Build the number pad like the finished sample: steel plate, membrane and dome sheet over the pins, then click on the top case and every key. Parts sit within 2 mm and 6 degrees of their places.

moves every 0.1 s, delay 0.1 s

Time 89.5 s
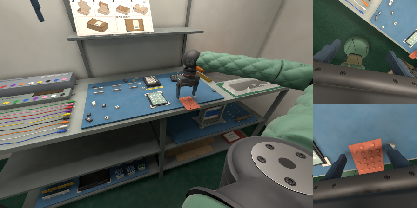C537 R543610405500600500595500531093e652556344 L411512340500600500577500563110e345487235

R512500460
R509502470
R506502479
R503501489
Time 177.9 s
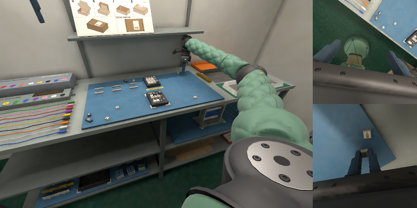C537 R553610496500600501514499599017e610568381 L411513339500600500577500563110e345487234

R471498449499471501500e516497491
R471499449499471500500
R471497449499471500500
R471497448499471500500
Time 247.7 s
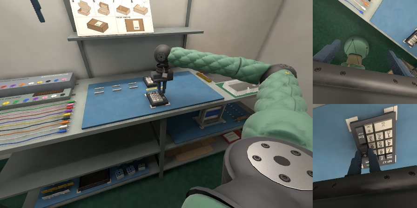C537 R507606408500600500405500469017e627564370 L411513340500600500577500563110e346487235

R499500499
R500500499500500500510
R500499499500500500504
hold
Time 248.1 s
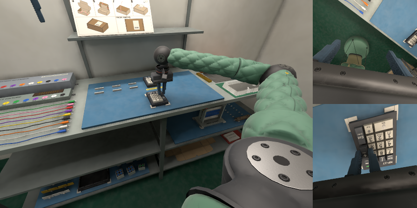C537 R507607409500600500405500469017e627564370 L411513340500600500577500563110e346487235

hold
hold
R500494499
R500491498500500500479
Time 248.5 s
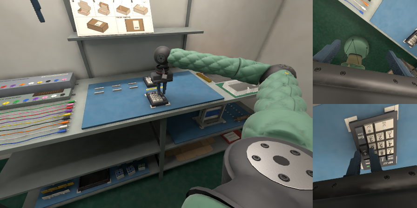C537 R507607409500600500405500469021e627564370 L411513340500600500577500563110e346487235

R500492498
hold
hold
R500499499
R500504499
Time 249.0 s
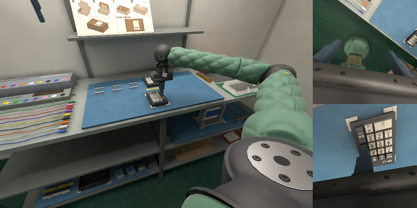C537 R507605409500600500405500469000e627564370 L411513340500600500577500563110e346487235

R500510499
R500513499
R500514498
R500516499
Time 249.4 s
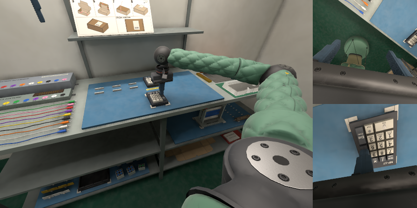C537 R507607409500600500405500469000e627564371 L411513340500600500577500563110e346487236

hold
hold
R500498499499500499540
R499483499500500499540
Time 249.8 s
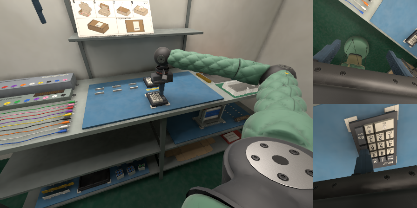C537 R507608410499600500405500469000e627564372 L411513341500600500577500563110e346488237

R496472499501500500540
R493466498501500500540
R490464498500500500540e484494512
R487461500500500500540
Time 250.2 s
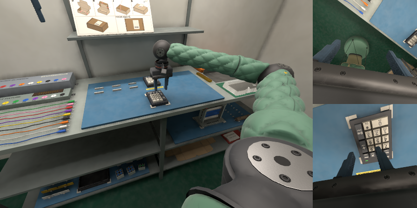C537 R506600409500600500405500469057e625563371 L411513340500600500577500563110e346487235

R487461501500500500532
R488467501
R491474500
R494481500
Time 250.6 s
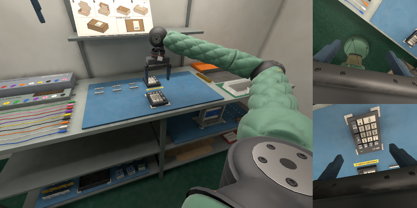C537 R501587410500600500405500469110e618561377 L411513340500600500577500563110e346487235

R497488499
hold
hold
hold
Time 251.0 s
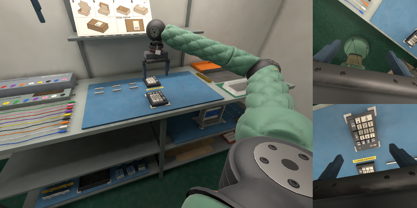C537 R499581410500600500405500469110e616561378 L411513340500600500577500563110e346487235

hold
hold
hold
hold
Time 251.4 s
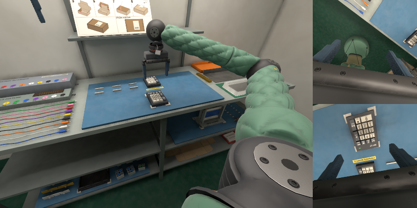C537 R499581410500600500405500469110e616561378 L411513340500600500577500563110e346487235

hold
hold
hold
hold
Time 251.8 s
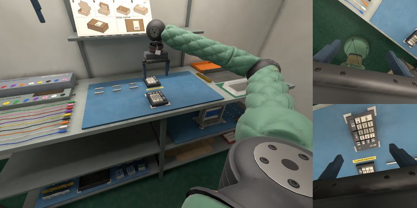C537 R499581410500600500405500469110e616561378 L411513340500600500577500563110e346487235

done
